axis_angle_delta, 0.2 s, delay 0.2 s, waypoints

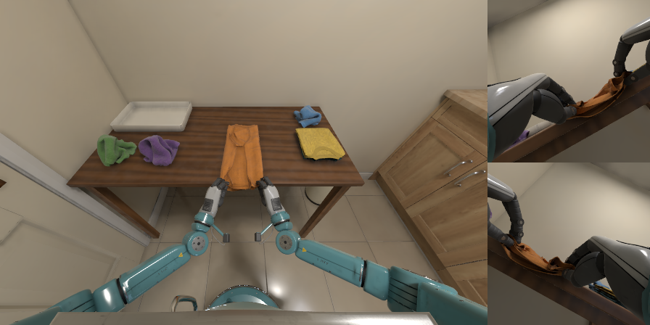R 505 -61 809, 81 34 -47, 50 0 86, 0, tips 14 45 121, 20 56 125, 4 57 123. L 501 70 811, 81 -34 -47, -50 0 -86, 0, tips 15 -44 122, 21 -56 126, 4 -55 124. Base. Head 0 49. Camera 149 0 1353, 66 0 -75, 0 -100 0

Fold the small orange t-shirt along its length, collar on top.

right position: 0.0 0.0 0.0; thumb: 0.6 2.7 -1.5; index: 0.0 -2.3 -1.1; middle: 0.1 -0.9 -0.4
left position: -1.4 0.0 1.0; rotation: 0.10 0.95 0.30 0.1; gripper: 2.0; thumb: 0.0 1.5 0.2; index: 0.0 -0.7 0.0; middle: 0.0 -0.9 0.2
base: 0.0 0.0 0.0
head: 0.1 0.0
